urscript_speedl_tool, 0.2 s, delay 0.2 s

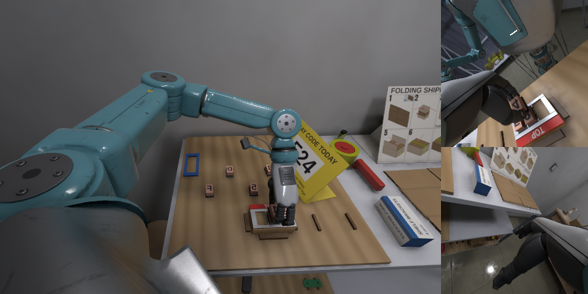R 535 470 -43, 0 100 0, 76 0 65, 96, tips 15 -12 123, 21 106 124, 4 106 125. L 141 438 259, 1 100 0, -11 0 99, 28, tips 15 -24 124, 21 -67 125, 4 -68 125. Base. Head 49 41. Camera 553, 0 65 76, 100 0 0

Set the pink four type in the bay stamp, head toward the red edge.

speedl(in_tool([0.000, 0.000, 0.000, 0.00, 0.00, 0.00]), a=5) # right
rq_move(0) # right
set_thumb([0.000, 0.000, 0.000]) # right
set_index([0.000, 0.000, 0.000]) # right
set_middle([0.000, 0.000, 0.000]) # right
speedl(in_tool([0.007, 0.003, 0.057, 0.00, -0.01, 0.03]), a=5) # left
rq_move(218) # left
set_thumb([0.000, 0.000, 0.000]) # left
set_index([0.000, 0.000, 0.000]) # left
set_middle([0.000, 0.000, 0.000]) # left
set_base([0.000, 0.000, 0.00])
set_head([0.00, 0.00])
